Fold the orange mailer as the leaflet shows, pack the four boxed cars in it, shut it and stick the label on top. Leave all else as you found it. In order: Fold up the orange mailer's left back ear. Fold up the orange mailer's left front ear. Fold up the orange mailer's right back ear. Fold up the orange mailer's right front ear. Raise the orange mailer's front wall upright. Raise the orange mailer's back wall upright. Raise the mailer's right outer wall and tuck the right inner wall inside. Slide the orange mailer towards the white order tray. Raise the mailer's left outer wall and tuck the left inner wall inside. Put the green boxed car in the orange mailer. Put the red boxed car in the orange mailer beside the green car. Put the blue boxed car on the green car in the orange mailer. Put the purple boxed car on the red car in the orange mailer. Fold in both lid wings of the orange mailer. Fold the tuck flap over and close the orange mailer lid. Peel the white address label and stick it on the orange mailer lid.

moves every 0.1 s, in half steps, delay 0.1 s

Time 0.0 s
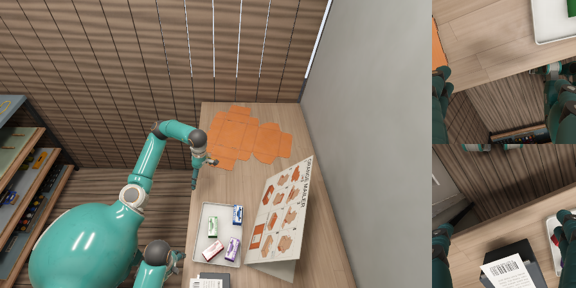C548 R462730302499600500541501591126t500425646i512574647m488574647e440686232 L486721402500600501459501409126t500575645i512426647m488426647e438697448

hold
R500496500 L500496500
R500488500e509506502 L499488502e502492501
R499476502e512504505 L499478502e499478502
R499466502e509492505 L500466500e499466502
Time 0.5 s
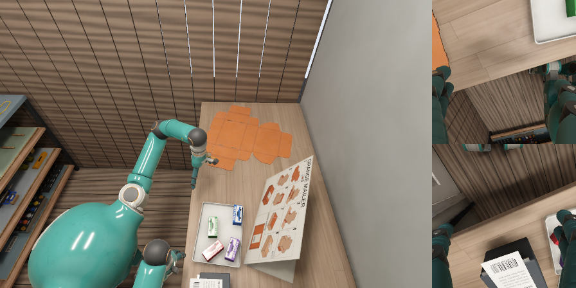C548 R461725302499600500540501591126t500425646i512574647m488574647e441687233 L486717402500600501460501409126t500575645i512426647m488426647e438695448

R498458499e503482505 L498456499e500460500
R500450500498500499500e503478508 L498450499498500499500e498456499
R500452500e501474508 L500452500e498458499
R500458500e499472504 L499458502e496462502
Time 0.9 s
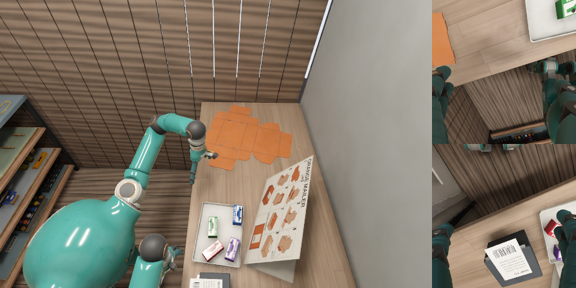C548 R461716302500600499540501591126t500425646i512574647m488574647e442682234 L486708402501600500460501409126t500575645i512426647m488426647e438686448

R501462498e499472504 L496460502500500497500e495464503
R500460500e499470504 L495456503498500496500e490464505
R500458500e497468503 L492452503498500496500e488462505
R500456500e497466503 L492450503498500496500e488460505
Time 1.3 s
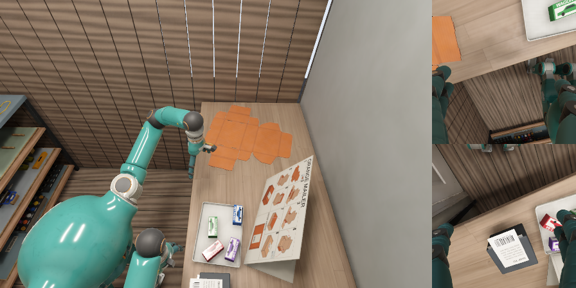C548 R461707302500600499540501592126t500425646i512574647m488574647e442675235 L485698402504600499460501409126t500575645i512426647m488426647e436677448

R500458500e497466503 L492448503498500493500e488462505
R500458500e496466505 L492448503498500493500e488462505
R500458500e496466505 L489448504497500495500e488462505
R500458500e495464503 L489448504497500495500e486462507
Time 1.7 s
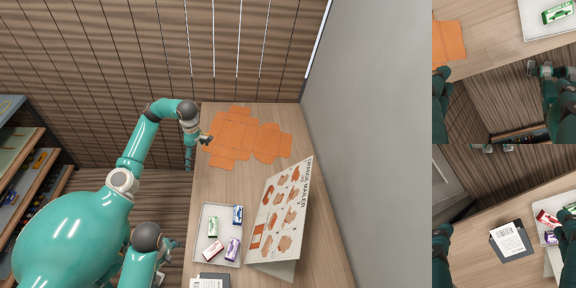C548 R461696302500600499540501592126t500425646i512574647m488574647e441667236 L482684403509600497460501408126t500575645i512426647m488426647e434669450

R500458500e495464503 L489446506497500495500e485460505
R500456500e493462505 L488442505498500493500e484458507
R500458500e493462505 L485440505497500492500e481458507
R500460500e493464505 L484440507497500492500e479460509
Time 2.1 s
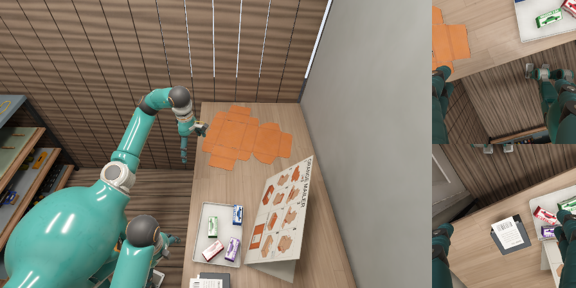C548 R461687302500600499540501591126t500425646i512574647m488574647e439659237 L480673404514599495460501408126t500575645i512426647m488426647e430660451

R500462500e493468505 L482440508497500492500e479462509
R500470500e492472503 L484446507497500492500e482466511
R501480498e492480501 L488460505497500495500e481470510
R503492500502500501500e497496500 L492478503498500496500e486480507
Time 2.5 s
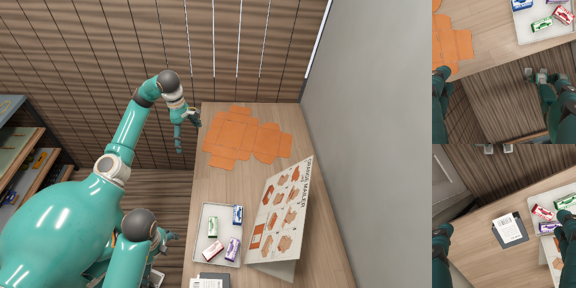C548 R462680302500600499540501592126t500425646i512574647m488574647e438652238 L476661406520598492460501408126t500575645i512426647m488426647e426651453

R503504500e503512500
hold
R500498500 L502500501
hold
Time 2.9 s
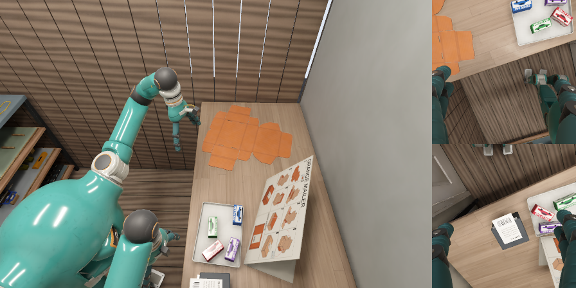C548 R462681302499600500540501592126t500425646i512574647m488574647e438654238 L476661406520598492460501408126t500575645i512426647m488426647e425651454

hold
hold
hold
hold
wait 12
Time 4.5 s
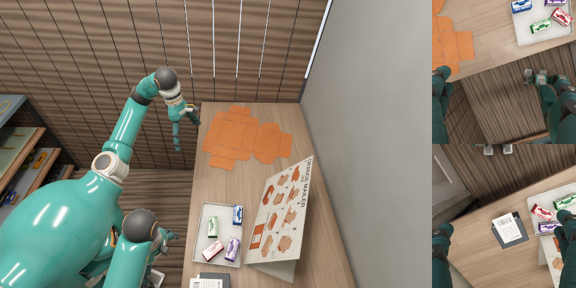C548 R462681302499600500540501592126t500425646i512574647m488574647e438654238 L476661406520598492460501408126t500575645i512426647m488426647e425651454

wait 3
B500501501
B501503503
B502507507
L502500501 B504511511
B505514514
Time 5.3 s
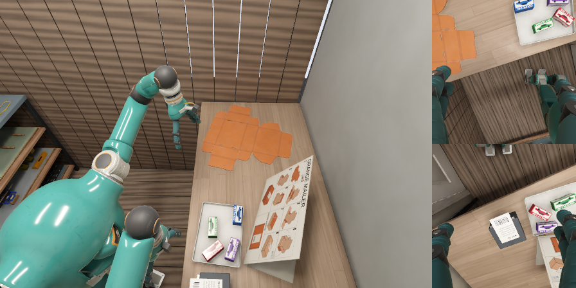C548 R464681306500600500538500592126t500425646i512574647m488574647e442654242 L477661410521598493462501408126t500575645i512426647m488426647e425651457

B506517517
B507521521
B508524524
B508527526
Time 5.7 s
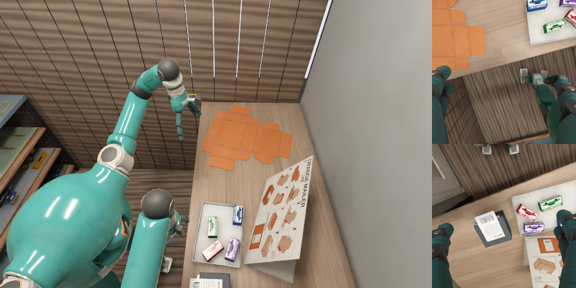C548 R472681319500600500533500595126t500425646i512574647m488574647e454654253 L478660423521598494467501405126t500575645i512426647m488426647e423651467

B509529528
B510531531
B511533534
B511535535
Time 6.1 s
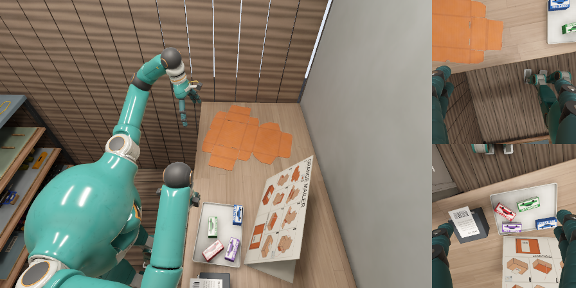C548 R481681339500600500524501597126t500425646i512574647m488574647e469654272 L478661444522598496477501403126t500575645i512426647m488426647e419651482

B511536536
B511537537
B512538538
B512539539
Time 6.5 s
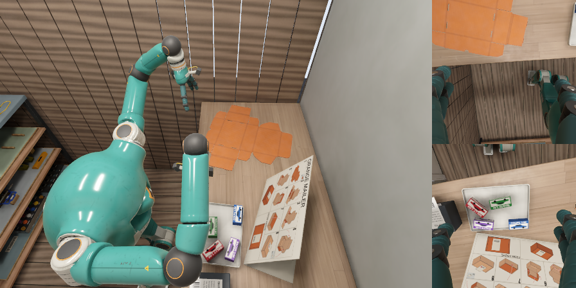C548 R490681365500600499512501599126t500425646i512574647m488574647e486654297 L475660468522598498488501401126t500575645i512426647m488426647e412651499

B512539538
B512538538
B511537538
B511536536
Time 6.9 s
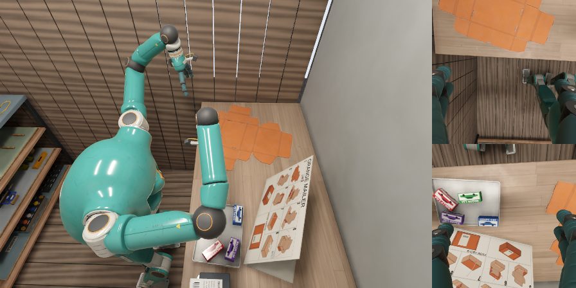C548 R497681395500600499499501600126t500425646i512574647m488574647e501654324 L468661496522598501501501400126t500575645i512426647m488426647e403651516

B511535534
B511533533
B510531532
B509529530
